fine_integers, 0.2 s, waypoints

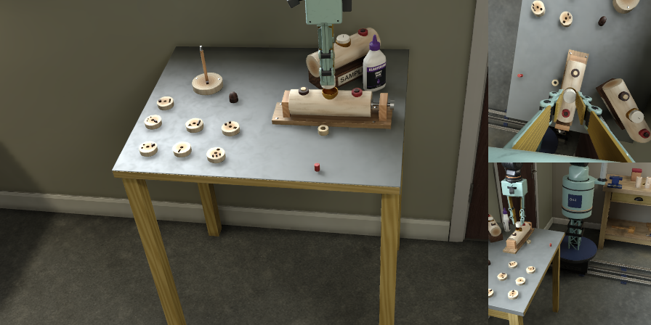R 838 -210 146, 0 1 -100, 8 -100 -1, 34. Camera 636 1213 1109, 23 -72 -65, -97 -20 -12
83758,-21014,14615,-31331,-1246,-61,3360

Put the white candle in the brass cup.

83426,-21323,13803,-31373,-1254,-68,2811
